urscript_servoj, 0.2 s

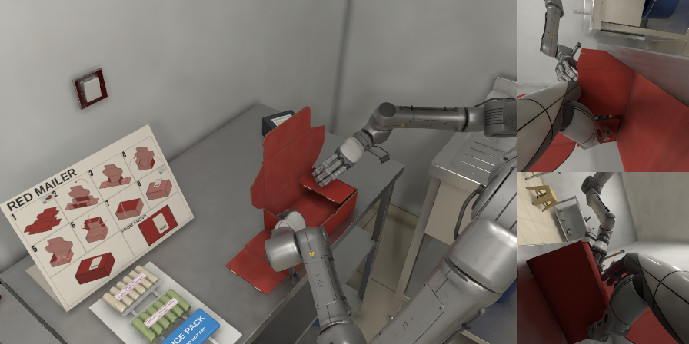R joints 21 42 -34 98 111 -42 -106, 583 -111 78, 49 54 -68, -27 84 47, 81, tips 11 2 134, 24 100 135, 7 98 135, -11 99 131. L joints 11 32 -36 107 56 -33 -83, 588 105 35, 73 -21 -65, 15 98 -14, 0, tips 17 -40 134, 24 -54 135, 7 -56 135, -11 -57 131. Torso joints 900. Base. Camera 68 854 1001, 48 -60 -64, -78 -62 1
servoj([0.3600, 0.7265, -0.5972, 1.7134, 1.9460, -0.7348, -1.8514]) # right
rq_move(56) # right
set_thumb([0.011, 0.002, 0.134]) # right
set_index([0.024, 0.100, 0.135]) # right
set_middle([0.007, 0.098, 0.135]) # right
set_ring([-0.011, 0.099, 0.131]) # right
servoj([0.1843, 0.5602, -0.6355, 1.8615, 0.9781, -0.5779, -1.4431]) # left
rq_move(255) # left
set_thumb([0.017, -0.040, 0.134]) # left
set_index([0.024, -0.054, 0.135]) # left
set_middle([0.007, -0.056, 0.135]) # left
set_ring([-0.011, -0.057, 0.131]) # left
set_torso([0.900])
set_base([0.000, 0.000, 0.0000])

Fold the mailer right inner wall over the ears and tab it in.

servoj([0.3796, 0.7487, -0.6490, 1.7352, 1.8988, -0.6787, -1.7947]) # right
rq_move(83) # right
set_thumb([0.011, 0.011, 0.135]) # right
set_index([0.024, 0.094, 0.136]) # right
set_middle([0.007, 0.096, 0.135]) # right
set_ring([-0.011, 0.096, 0.131]) # right
servoj([0.1838, 0.5588, -0.6394, 1.8506, 0.9861, -0.5615, -1.4613]) # left
set_thumb([0.014, -0.052, 0.130]) # left
set_index([0.023, -0.047, 0.131]) # left
set_middle([0.007, -0.055, 0.134]) # left
set_ring([-0.011, -0.052, 0.129]) # left
